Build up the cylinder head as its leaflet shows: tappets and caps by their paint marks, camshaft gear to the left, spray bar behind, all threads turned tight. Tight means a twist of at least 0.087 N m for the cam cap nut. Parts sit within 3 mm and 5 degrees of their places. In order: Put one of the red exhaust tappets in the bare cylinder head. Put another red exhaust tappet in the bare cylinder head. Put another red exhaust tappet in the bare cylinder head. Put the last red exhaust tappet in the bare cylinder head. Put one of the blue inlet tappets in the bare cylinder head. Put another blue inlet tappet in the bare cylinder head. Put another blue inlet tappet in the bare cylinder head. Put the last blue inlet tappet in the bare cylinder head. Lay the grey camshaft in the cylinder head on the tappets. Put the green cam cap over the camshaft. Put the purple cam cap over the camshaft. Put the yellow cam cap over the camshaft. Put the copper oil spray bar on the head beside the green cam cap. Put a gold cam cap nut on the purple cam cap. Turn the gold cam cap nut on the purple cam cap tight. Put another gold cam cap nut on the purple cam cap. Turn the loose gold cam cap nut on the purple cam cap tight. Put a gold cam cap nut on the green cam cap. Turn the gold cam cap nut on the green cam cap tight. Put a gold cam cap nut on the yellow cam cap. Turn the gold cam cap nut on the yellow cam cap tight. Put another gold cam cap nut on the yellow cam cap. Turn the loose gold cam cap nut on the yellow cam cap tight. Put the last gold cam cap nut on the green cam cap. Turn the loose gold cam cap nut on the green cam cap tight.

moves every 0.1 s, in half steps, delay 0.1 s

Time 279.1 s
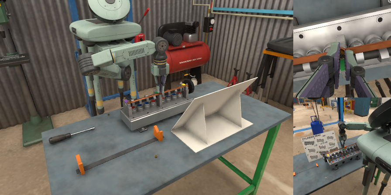C528 R516618495500600500402500479006e429575480

R502504500500614500500e501506496
R502504500500614500500e496496503
R502504500500616500500e498494502
R502504500500618500500e500500500
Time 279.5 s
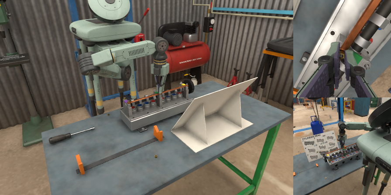C528 R516618496500600500418500558006e429574480

R502504500498616500500e500500500
R502504500498616500500e500500500
R502504498498614498500e500504498
R502504498500614498500e499508496
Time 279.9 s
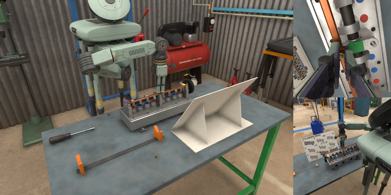C528 R517618496500600500487500599006e429574481

R502504498500618498500e500502500
R502502498500616500500e500498502
R502502498500616500500e502502498
R502502498500612500500e501506496
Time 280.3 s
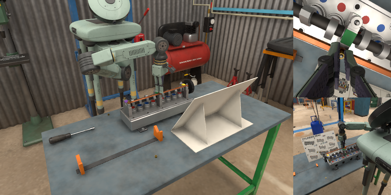C528 R517618496500600500565500576006e429574481

R500502498500596500500e502504498
R500502498500580500500e502506498
R500502498500564500500e501508496
R500502498500554500500
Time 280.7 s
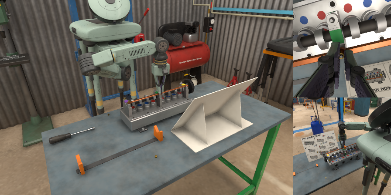C528 R517618496500600500598500521006e430575480

R500502498500546500500e495488507
R500502498498540500500e500500500
R500502498498534500500e504514491
R500502498500524500500
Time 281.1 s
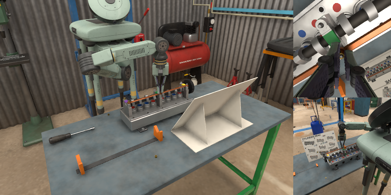C528 R517618495500600500599500489006e430574480

R500502498500514500500
hold
hold
R500500500500500500500
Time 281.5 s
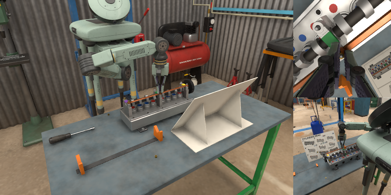C528 R517618495500600500598500481006e430575480

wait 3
R500500500500500500510
R500500500500500500509
hold
hold
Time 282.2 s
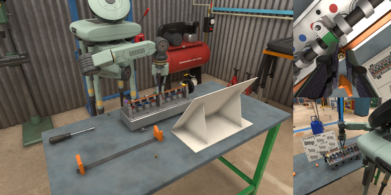C528 R517618495500600500598500481014e430575480

hold
hold
R500490500
R499478496500498500500
R497470484500488500500
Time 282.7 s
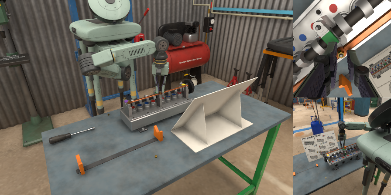C528 R517617495500600500598500481015e430575480

R496472466500476500503
R492480436500470500500
R487488411500470500500
R484498395500474502500
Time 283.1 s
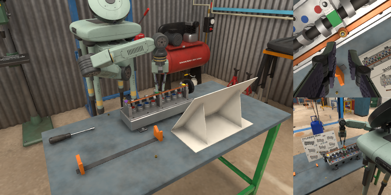C528 R516612486500600500600500498018e430576479

R484504391498476502500
R486508393498480500500e497516494
R486510393498484500500e496502501
R484514391498484500500e502504498
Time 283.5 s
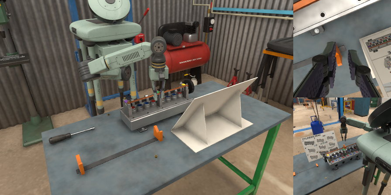C528 R513613464500600501599500514018e429582477

R483516389498484500500e509512492
R486520391498482500500e515512491
R486526393498480500503e519500494
R487538397498476498500e519504492
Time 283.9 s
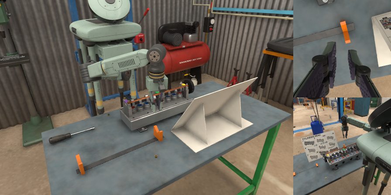C528 R509616441500600501596500526018e431584476

R490550402496474499500
R493570420496474499500
R499584439498476500500
R499594451498478500500
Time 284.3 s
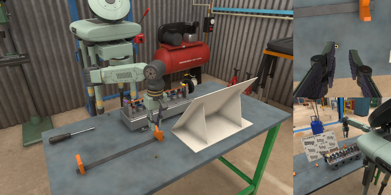C528 R507628423500600501590500543021e435588473

R500600457498478500500
R500596467498478498503
R502582477498478498500
R500562488498484500500
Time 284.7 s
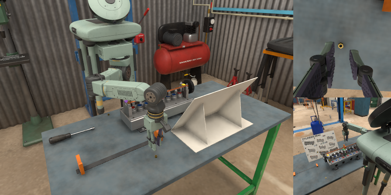C528 R507648415500600501582500557024e437598470

R501540496498492500500
R500518500
hold
hold
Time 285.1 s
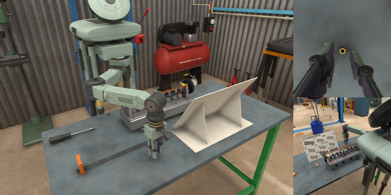C528 R507655414500600500579500562024e436602470

hold
R502508502
R502516502
R500522502
R500520500
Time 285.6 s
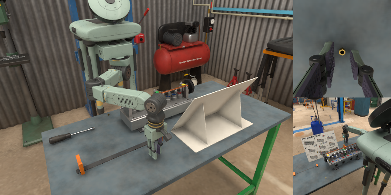C528 R507657414500600500579500562024e436603469

R500514500
hold
hold
R500498500500500500483
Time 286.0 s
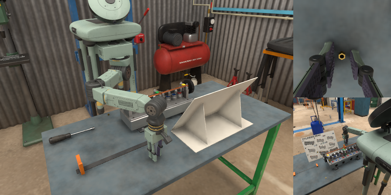C528 R507660414500600500579500562024e436605469

hold
R500500500
hold
hold
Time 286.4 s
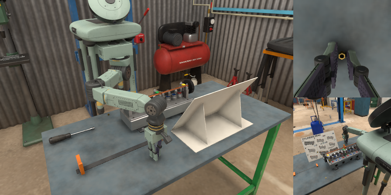C528 R507660414500600500579500562010e436605469

hold
hold
R500500500500500500497
hold
hold
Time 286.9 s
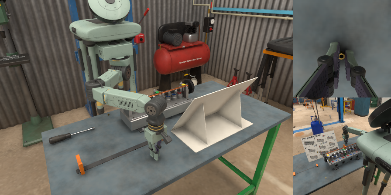C528 R507660414500600500579500562007e436605469

hold
hold
R500494500
R500486500
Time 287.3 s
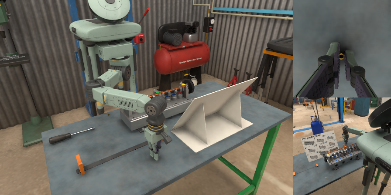C528 R507660414500600500579500562006e436605469

R500472500
R500458500
R500442500
R500432500
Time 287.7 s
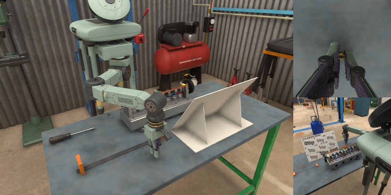C528 R507654414500600500579500562006e436602470

R500426500
R500426500
R500436500
R500452500
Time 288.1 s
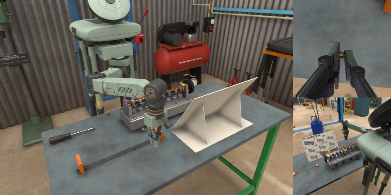C528 R507639414500600500579500562006e438594471

R500468500
R500480500
R500490500
hold
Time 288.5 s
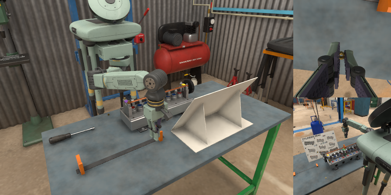C528 R507631414500600500579500562006e440591471

hold
hold
B497503500
B492509500
B486517500
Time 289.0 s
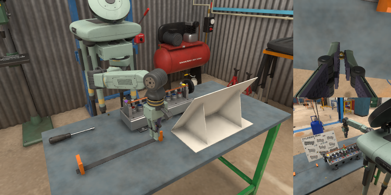C528 R507631415500600500579500562006e440590472

B480523500
B475529500
B471534499
B468538499
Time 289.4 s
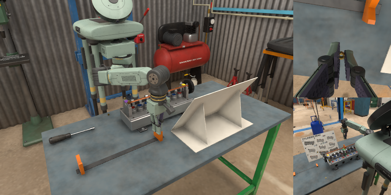C528 R511631426500600500579500562006e444590483

B466540500
B464542500
B463543499
B465541499
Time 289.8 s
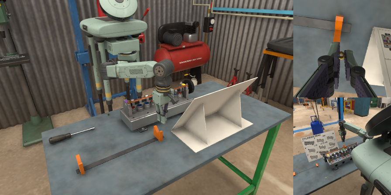C528 R518632446500600500579500561006e451590503

B467539500
B469536500
B473532500
B477526500
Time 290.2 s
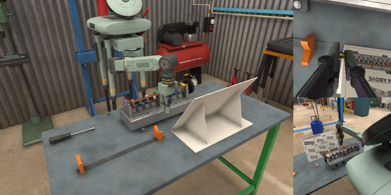C528 R524631467500600500579500561006e458590524

R500502498 B482520500
B488514500
B494508499
hold
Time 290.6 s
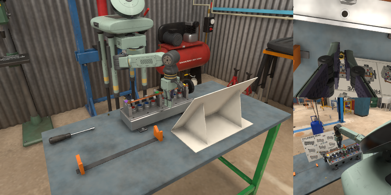C528 R528631479500600500579500561006e461590535

hold
hold
hold
hold
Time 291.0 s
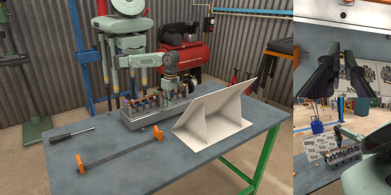C528 R528631479500600500579500561006e461590536

hold
R500496502500488500500
R505488507500474500500
R516478521500458500500
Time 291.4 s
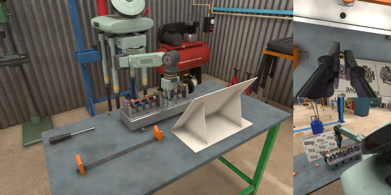C528 R528631479500600500577500563006e461590536

R530468539500444500500
R544456559500438500500
R554450573500442500500
R561452584500448500500
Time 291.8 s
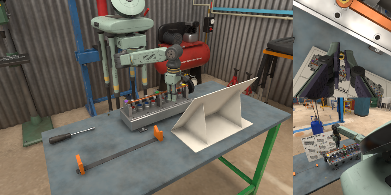C528 R534625486500600500549500587006e463588537

R561456584502452500500
R563456586502450502500
R563462584502446502500
R560470580500436500500
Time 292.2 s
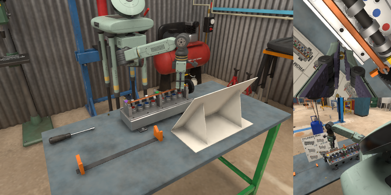C528 R546615504500600500515500599006e468583537

R549486566500434500500
R535502548502434500500e520498500
R522516529502442500500e506496501
R508522513502460500500e498504498
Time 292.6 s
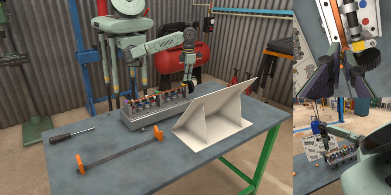C528 R557611518500600499468500595006e475581538

R503524506502478500500e495510497
R500516500
hold
hold
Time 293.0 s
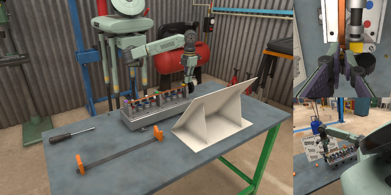C528 R558616520500600500450500587006e475582537

R500500500
R500502500
R498504498
R498506498
R498506500
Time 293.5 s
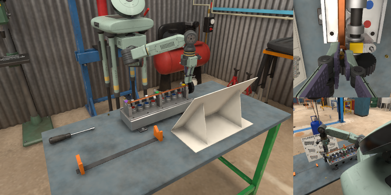C528 R558616520500600500450500587006e474582537

R500506500
R500506500
R500506500
R500506500
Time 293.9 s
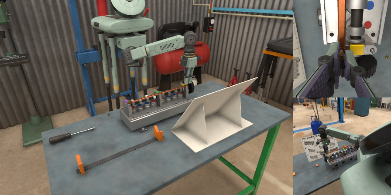C528 R558617520500600500450500587006e474583537

R500506500
R500506500
hold
hold
R500504498500524500500
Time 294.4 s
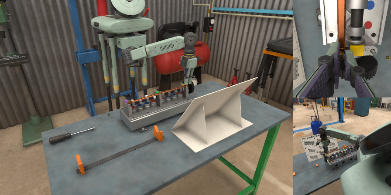C528 R558618520500600500450500587006e474583537

R500504498500552500500
R500504498500580500500
R500504500500598500500
R502504498500608500500
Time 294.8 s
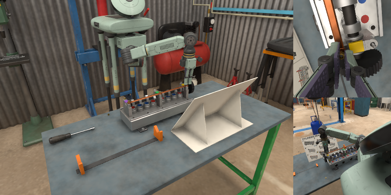C528 R558618520500600500480500598006e473581538

R500504498500608500500
R500504498500608500500
R500504498500608500500
R500504498500608500500e500496502
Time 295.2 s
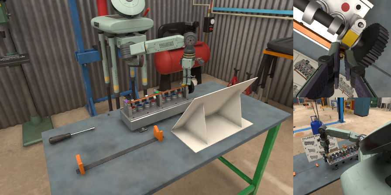C528 R558618520500600500553500585006e472576540

R500504498500610500500
R500504498500610500500e501508496
R500504498500608500500e501506496
R500504498500608500500
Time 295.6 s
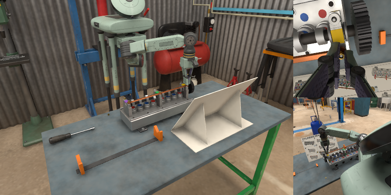C528 R559618520501600500597499524006e472575541

R500504498500608500500e502502500
R498504498500606500500
R498504498502606500500e501508496
R498504498502590500500e501510494
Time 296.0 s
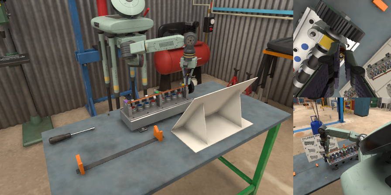C528 R559618519501600500586499450006e472575541

R498504498502570500500
R500504500500542500500
hold
hold
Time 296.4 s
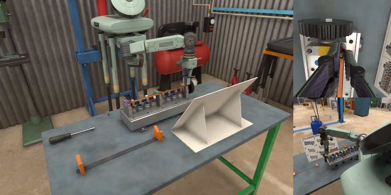C528 R558618519501600500551499414006e472575541

hold
R500500500
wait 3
R500500500500500500508
hold
hold
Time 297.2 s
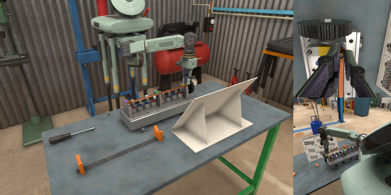C528 R558618519501600500550499413007e472574541

hold
R500502500500490500500
R500502500500466502500
R498504500500440502500
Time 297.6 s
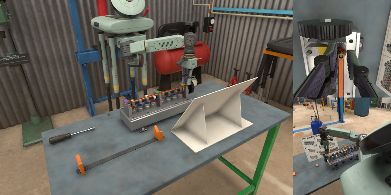C528 R558618519501600500552499415014e472575541

R500502500500416500500
R500500502500400500500
R500500502500392500500
R500500500500392500500
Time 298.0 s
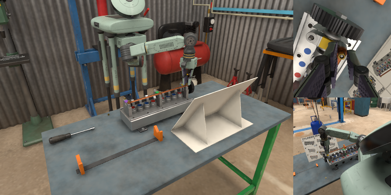C528 R558619519500600500589500454014e473579539

R500502498500394500500
R500500500500392500500
R500500500500392500500e503512495
R500500500500392500500e500500500
